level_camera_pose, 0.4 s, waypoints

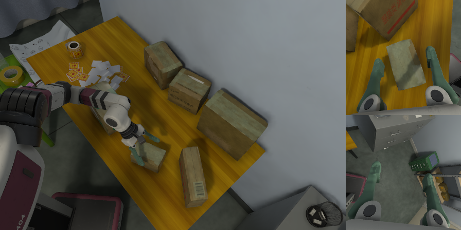R -149 494 -200, 61 73 -30, -5 -35 -94, 100. L -34 908 354, 56 77 -31, -49 1 -87, 100. Camera 1025, 6 86 50, 100 -7 0
R463624200561573470495465406100 L491727338556577469451501413100

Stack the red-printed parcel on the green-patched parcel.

L511706328540574446416505445100
